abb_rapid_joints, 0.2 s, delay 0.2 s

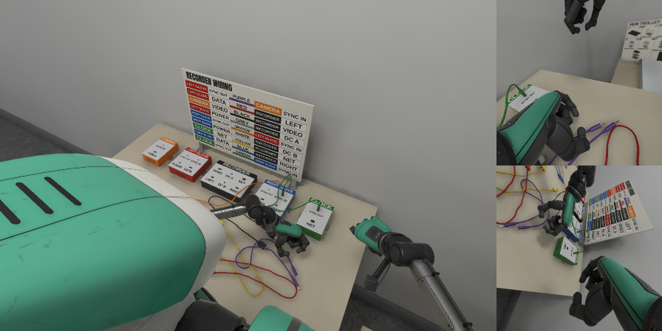R joints 64 79 -75 110 85 -34 -47, 506 -298 183, 43 -19 -88, 40 91 0, 10, tips 17 29 107, 18 65 108, 7 44 74, -10 40 66, -22 40 59. L joints 37 14 -54 82 57 -55 5, 436 -110 55, -31 -31 -90, -71 71 1, 12, tips 18 -28 106, 17 -66 107, 6 -44 74, -10 -40 66, -21 -39 59. Torso joints 319. Base. Camera -27 -218 917, 61 36 -70, 50 -87 -1
T_ROB_R: MoveAbsJ [64.4,79.3,-75.0,110.0,84.9,-34.4,-47.3], vmax, fine, tool0;
T_ROB_R: g_MoveTo 9.8;
T_ROB_R: Set_thumb [17.4,29.4,106.6];
T_ROB_R: Set_index [17.5,64.7,107.7];
T_ROB_R: Set_middle [6.6,43.8,74.2];
T_ROB_R: Set_ring [-9.6,40.5,66.2];
T_ROB_R: Set_little [-21.5,39.6,59.0];
T_ROB_L: MoveAbsJ [37.1,13.8,-54.1,82.2,57.5,-54.8,5.4], vmax, fine, tool0;
T_ROB_L: g_MoveTo 11.5;
T_ROB_L: Set_thumb [18.0,-28.2,106.5];
T_ROB_L: Set_index [17.5,-65.9,107.5];
T_ROB_L: Set_middle [6.4,-43.5,73.9];
T_ROB_L: Set_ring [-9.7,-40.0,66.0];
T_ROB_L: Set_little [-21.4,-39.0,59.3];
Set_torso [319.1];
Set_base [0.0,0.0,0.0];

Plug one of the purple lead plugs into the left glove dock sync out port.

T_ROB_R: MoveAbsJ [64.4,79.3,-75.0,110.0,84.8,-34.4,-47.2], vmax, fine, tool0;
T_ROB_R: g_MoveTo 10.0;
T_ROB_R: Set_thumb [17.3,28.9,106.4];
T_ROB_R: Set_index [17.1,64.7,107.5];
T_ROB_R: Set_middle [6.5,43.8,74.4];
T_ROB_R: Set_ring [-9.6,40.5,66.3];
T_ROB_R: Set_little [-21.1,39.8,58.4];
T_ROB_L: MoveAbsJ [34.9,13.3,-53.4,79.2,57.9,-51.1,4.8], vmax, fine, tool0;
T_ROB_L: g_MoveTo 11.6;
T_ROB_L: Set_thumb [17.9,-28.1,106.5];
T_ROB_L: Set_index [17.4,-66.0,107.4];
T_ROB_L: Set_middle [6.2,-43.5,73.3];
T_ROB_L: Set_ring [-9.7,-40.0,65.3];
T_ROB_L: Set_little [-20.9,-39.0,58.6];
